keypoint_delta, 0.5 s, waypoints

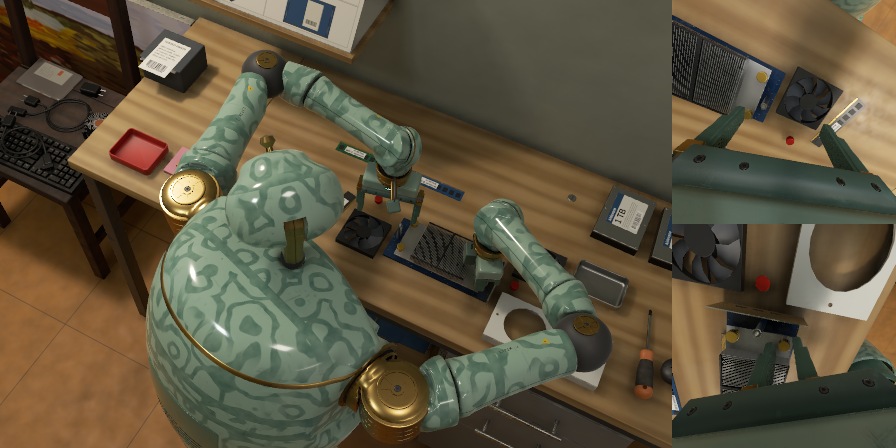R 326 1373 787, 0 100 0, -6 0 -100, 25. L 140 1331 925, -1 100 -1, -96 -1 26, 105. Base. Camera 1419, 2 83 56, 100 -2 0

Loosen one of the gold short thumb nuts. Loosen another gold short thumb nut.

R500506500499500501500500501 L536505503597502591406500412 B500500500
